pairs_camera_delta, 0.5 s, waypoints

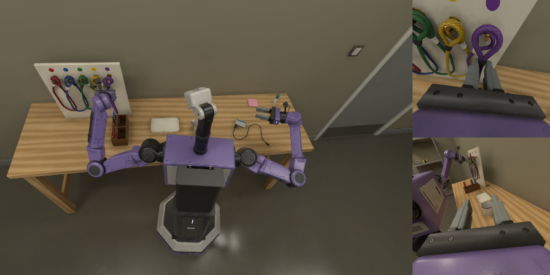R 301 -144 1340, -98 -20 8, 21 -79 58, 42. L -541 -263 1284, -19 -47 86, 98 -7 18, 15. Base. Camera 1283, 11 -57 -82

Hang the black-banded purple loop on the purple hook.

L: position x=-5 y=-18 z=+29 grip=-15 | base forward=+0 left=+0 turn_left=+0.0
